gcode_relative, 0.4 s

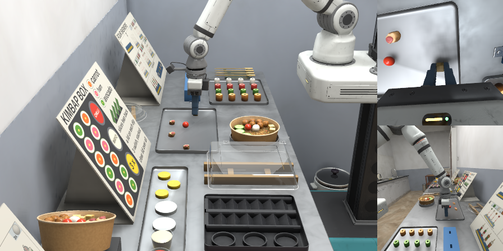R 566 205 24, 1 0 -100, -6 -100 0, 17. Base. Camera 558 1808 664, 2 -92 -40, -100 -2 0

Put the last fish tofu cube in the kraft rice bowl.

G91 G1 X-5.4 Y5.3 Z37.1 A0.0 B0.0 C0.0 S13.5
